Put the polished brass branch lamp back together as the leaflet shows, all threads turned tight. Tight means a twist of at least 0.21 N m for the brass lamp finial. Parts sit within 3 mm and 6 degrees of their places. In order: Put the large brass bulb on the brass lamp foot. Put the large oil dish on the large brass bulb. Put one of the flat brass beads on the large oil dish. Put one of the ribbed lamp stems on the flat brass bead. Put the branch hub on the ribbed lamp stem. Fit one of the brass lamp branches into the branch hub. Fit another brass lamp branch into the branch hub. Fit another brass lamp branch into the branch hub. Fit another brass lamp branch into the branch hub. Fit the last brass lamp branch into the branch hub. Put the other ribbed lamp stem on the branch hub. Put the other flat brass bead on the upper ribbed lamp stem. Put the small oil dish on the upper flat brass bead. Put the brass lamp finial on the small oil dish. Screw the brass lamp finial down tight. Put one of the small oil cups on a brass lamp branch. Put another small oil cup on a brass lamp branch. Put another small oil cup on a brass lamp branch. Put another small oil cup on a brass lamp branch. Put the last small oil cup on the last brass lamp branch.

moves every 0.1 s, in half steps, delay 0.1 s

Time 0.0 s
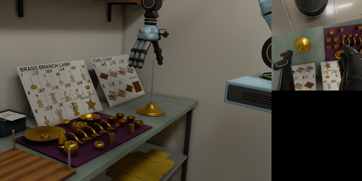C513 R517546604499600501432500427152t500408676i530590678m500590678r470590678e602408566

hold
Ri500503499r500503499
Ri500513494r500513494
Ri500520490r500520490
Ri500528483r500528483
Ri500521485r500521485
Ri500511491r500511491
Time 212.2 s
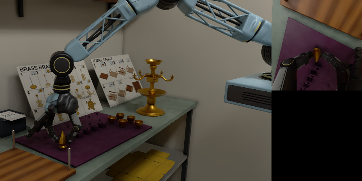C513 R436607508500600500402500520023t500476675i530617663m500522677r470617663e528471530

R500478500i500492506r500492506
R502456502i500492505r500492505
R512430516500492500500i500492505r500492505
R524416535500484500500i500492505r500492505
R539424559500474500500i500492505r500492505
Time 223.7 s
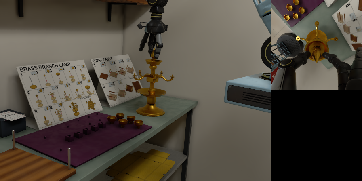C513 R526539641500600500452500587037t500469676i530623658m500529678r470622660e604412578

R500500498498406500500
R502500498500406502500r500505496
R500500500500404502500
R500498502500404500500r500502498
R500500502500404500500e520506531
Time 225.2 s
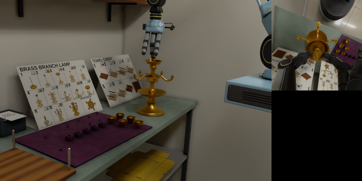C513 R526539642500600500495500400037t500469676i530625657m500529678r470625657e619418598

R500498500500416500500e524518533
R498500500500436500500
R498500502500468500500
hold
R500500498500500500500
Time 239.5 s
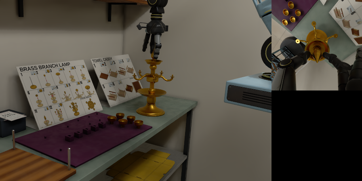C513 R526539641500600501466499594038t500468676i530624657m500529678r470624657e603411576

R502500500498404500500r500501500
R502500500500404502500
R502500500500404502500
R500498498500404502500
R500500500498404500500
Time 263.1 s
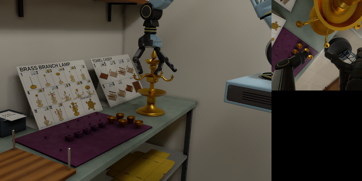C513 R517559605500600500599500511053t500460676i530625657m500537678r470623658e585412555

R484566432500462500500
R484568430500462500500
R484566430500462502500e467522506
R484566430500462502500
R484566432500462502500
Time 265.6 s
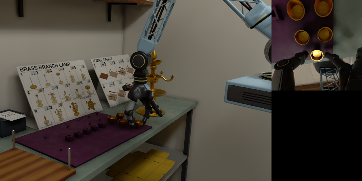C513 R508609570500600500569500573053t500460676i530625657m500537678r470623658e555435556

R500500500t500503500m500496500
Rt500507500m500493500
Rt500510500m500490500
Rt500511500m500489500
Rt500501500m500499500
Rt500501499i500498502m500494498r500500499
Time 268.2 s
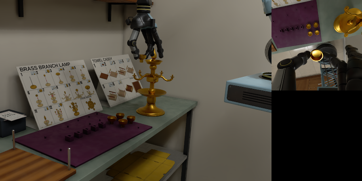C513 R508530581500600499572500569035t500469675i530600675m500527678r470594677e601404546

R502470613500504498500
R502474615500504500500
R502476615500504500500
R500474615500504500500
R502474613500504498500
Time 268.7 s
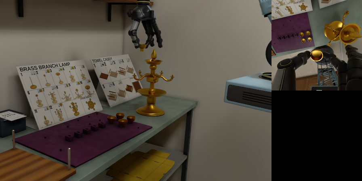C513 R509522610501600498575500567035t500469675i530600675m500527678r470594677e596407556

R502474611500504500500
R502474613500504500500
R502474615500504500500
R502476613
R502482613500504500500
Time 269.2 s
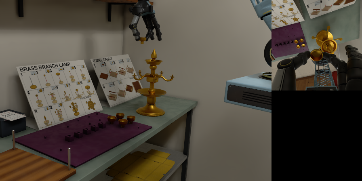C513 R509516639502600497577500564035t500469675i530600675m500527678r470594677e590414569

R503500607500504500500e476540568
R502534599500504500500
R501570573500504500500
R501598540500504500500
R501608512
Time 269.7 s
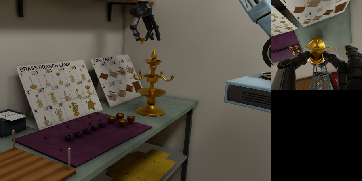C513 R510523662503600496579500561035t500469675i530600675m500527678r470594677e583424584

R500608502500502500500
R500594498
R500572496
R500542496
R502518498
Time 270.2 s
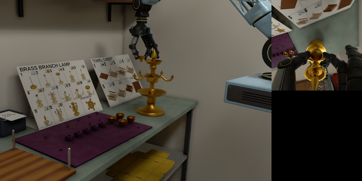C513 R510546663503600495580500561035t500469675i530600675m500527678r470594677e578430588

R500504500
hold
hold
hold
hold
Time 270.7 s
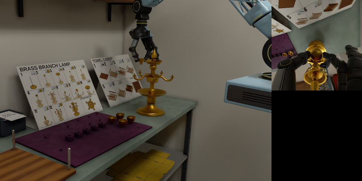C513 R510548663503600496580500561035t500469675i530600675m500527678r470594677e578430588

hold
R500502500
R500506500
R498510498
R498510498
R498510498
R498508500
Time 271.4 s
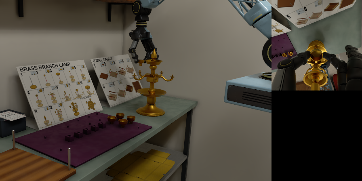C513 R510550663503600496580500561035t500469675i530600675m500527678r470594677e577431588

R498510500
R496510500
R498510498
R498508498
R498508498
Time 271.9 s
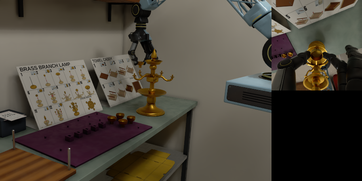C513 R509553662503600496580500561035t500469675i530600675m500527678r470594677e576432588

R498510500
R500512500
R502512498
R502510498
R500510500
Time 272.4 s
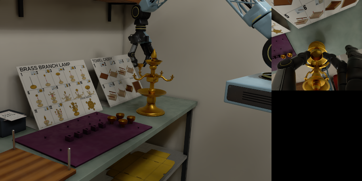C513 R509555662503600496580500561035t500469675i530600675m500527678r470594677e576433589

R500510500
R500510500
R500510498
R500510498
R502508500
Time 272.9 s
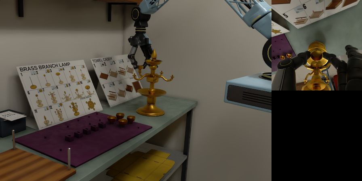C513 R509558662503600496580500561035t500469675i530600675m500527678r470594677e575434589

hold
hold
R500502500
R500500500
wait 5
R500498500t500512497m500481494
Rt500505499m500491498
Rt500499500m500500501
Rm500501500
Rt500499500
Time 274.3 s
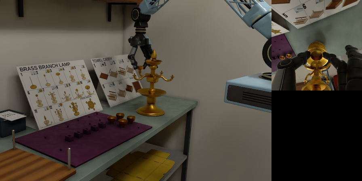C513 R509558662503600496580500561038t500468675i530600675m500529679r470594677e575434589

Rm500500499
Rt500498500m500501500
Rt500494500i500505497m500507500r500506497
Rt500492500i500514491m500508500r500517491
R500494500t500495500i500519487m500506500r500517491
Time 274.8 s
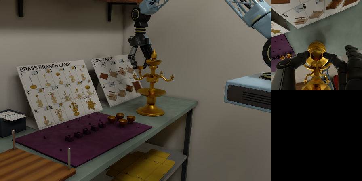C513 R509558662503600496580500561046t500464675i530602673m500533678r470597675e575434589

R500478500t500498500m500502500r500516490
R500454498i500512491r500512491
R499428494500494500500i500507494r500510492
R494414481500486500500i500505496r500509493
R480426449502476500500
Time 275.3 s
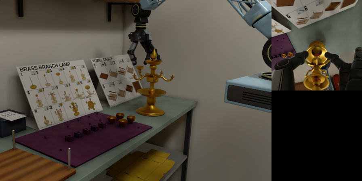C513 R509547662503600496578500563053t500461675i530622659m500537678r470620661e578429586

R468454415502470500500i500504496
R459484394500468500500i500502498r500501499
R459502392500468500500r500502498
R461512392500468500500i500503497
R461514390500470500500
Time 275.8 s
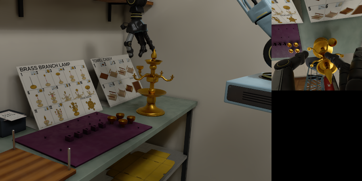C513 R500540639503600498559500581053t500461675i530623659m500537678r470623659e579422573

R459514388500470500500r500503497
R459512390500470502500
R459512390500470502500
R459512390500470502500
R459514390500470502500
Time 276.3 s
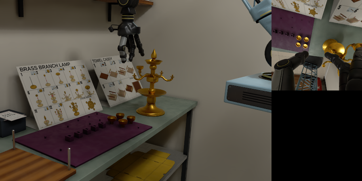C513 R489544611502600500535500594053t500461675i530623659m500537678r470623659e577419563

R461514392500470502500
R462526397500470500500e482506480
R464542403500468502500
R471570424500470502500
R481592445498472502500
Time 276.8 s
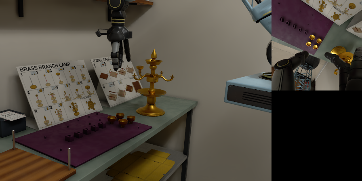C513 R479551585501600501508499600053t500461675i530623659m500537678r470622659e572421558

R492608471498476502500
R497616490500480502500
R502616500500482502500
R502616502500482502500
R501612504500484502500
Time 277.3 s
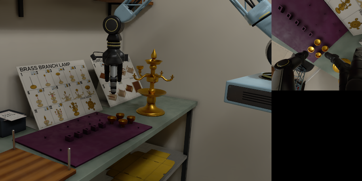C513 R477579579501600500488500599053t500461675i530623659m500537678r470622659e559433562

R502604502500488502500
R502580500500492502500
R500556500
R500526500
hold
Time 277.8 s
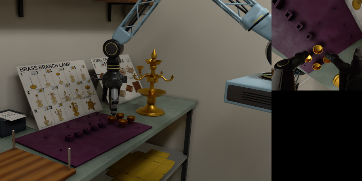C513 R477600579501600500480500598053t500461675i530623659m500537678r470622659e551443565

R502500502
hold
hold
hold
R498514504
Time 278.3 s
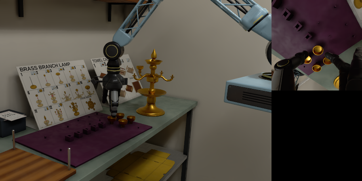C513 R477600580500600500480500598053t500461675i530623659m500537678r470622659e551443565

R495532507
R497544508
R500540504
R502524500
hold
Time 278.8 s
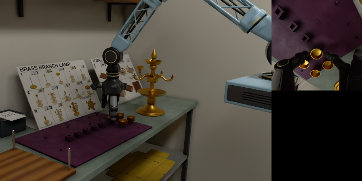C513 R477608581500600500480500598053t500461675i530623659m500537678r470622659e547449567

hold
hold
hold
Rt500501501i500502498m500498500r500502498
Rt500505500m500495500
Rt500508500m500491500
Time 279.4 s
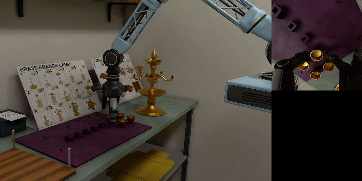C513 R477609581500600500480500598051t500461676i530622659m500536678r470622659e547449566

Rt500510500m500489500
R500500500t500512500m500489500
Rt500501500m500497499
Rt500505498i500500499m500489496r500500499
Rt500510496i500496503m500481492r500496503
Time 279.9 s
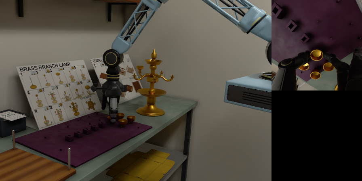C513 R477609581500600500480500598037t500468676i530622660m500529679r470621660e547449566

R500498500t500513495i500493505m500479492r500493505
R500480500t500516495i500494505m500478492r500494504e511488505
R502458502i500496503m500478493r500497502
R507432511500498500500t500515496r500499500
R511414522i500498501
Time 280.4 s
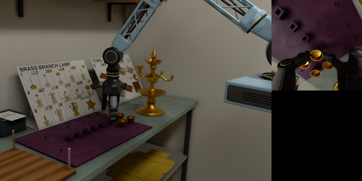C513 R477604581500600500480500598035t500469675i530610669m500527678r470607671e551444567

R519408545500496500500
R528412564500494498500
R535418575500492496500i500496502r500505497
R535420577500492496500i500495503
R535420575500492498500i500494503
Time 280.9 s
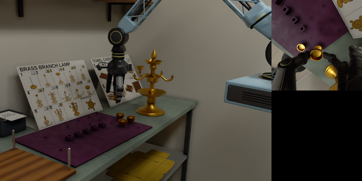C513 R483582595501600501475499597035t500470675i530606671m500527678r470604673e565432571

R535420575500492498500i500495503
R535418575500492496500
R535418575500492496500i500496502
R535420575500492498500t500514496i500498501e550476522
R535420575500492498500
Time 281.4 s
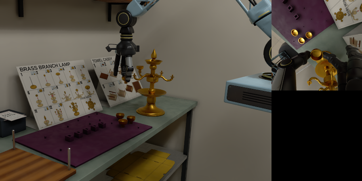C513 R492561614502600502469499595035t500470675i530599675m500527678r470608670e578424576

R535424575500494496500i500499500
R530432566500494496500
R524466551500494498500
R516496534i500497501
R508512515
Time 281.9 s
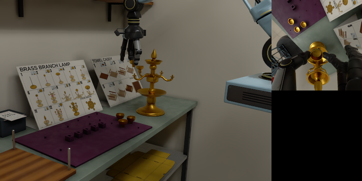C513 R500546630504600502463499593035t500470675i530598675m500527678r470608670e586421579

R501506504500500498500
hold
hold
hold
hold
hold
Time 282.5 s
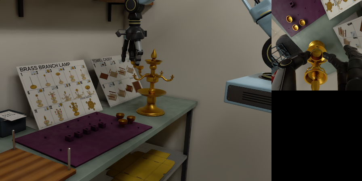C513 R501548631505600502463500593035t500470675i530595676m500527678r470608670e585421580

R500502500
R500506502
R500508502
R500510502
R500510500
R500510500
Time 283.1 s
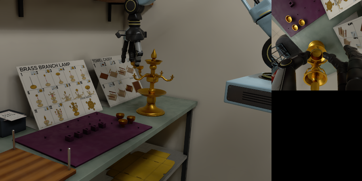C513 R501550631505600502463500593035t500470675i530595676m500527678r470608670e584422581

R500510500
R502512500
R502512500
R502510500
R500510500
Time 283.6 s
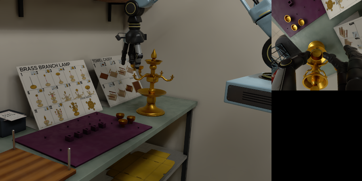C513 R501553631505600502463500593035t500470675i530595676m500527678r470608670e583423581

R500510500
R500510502
R502508502
R502510500
R500510500
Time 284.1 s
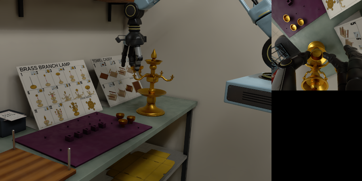C513 R501555632505600502463500593035t500470675i530595676m500527678r470608670e582424582

R500510500
R500510500
R502510500
R502510500
R500508500
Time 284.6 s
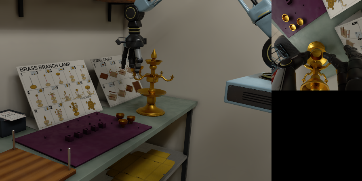C513 R501558632505600502463500593035t500470675i530595676m500527678r470608670e581425583

R500504500
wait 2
Rt500507498m500488497
R500500500t500501500m500499500
Rt500499500m500501500
hold
Rt500499500m500500499
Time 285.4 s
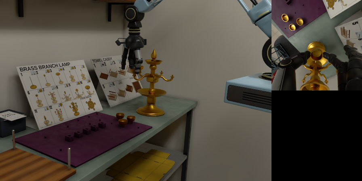C513 R501558631505600502463500593038t500468676i530595676m500530678r470608670e581425583

Rt500499500m500501500
Rt500495500i500502499m500505500r500501499
Rt500492500i500515492m500508500r500508494
Ri500520489m500506500r500511492
R502496500t500497500i500520488r500510492
R502480500i500515489r500506495
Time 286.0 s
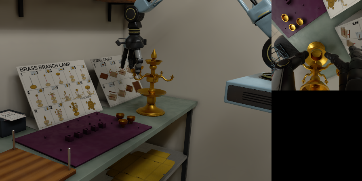C513 R501558632505600502463500593053t500461676i530614666m500537678r470615665e581425583

R500458500i500509492r500507494
R499432496500494502500i500506495r500508493
R498422484500488502500i500504497r500507494
R493458455500480502500
R489512424498472500500
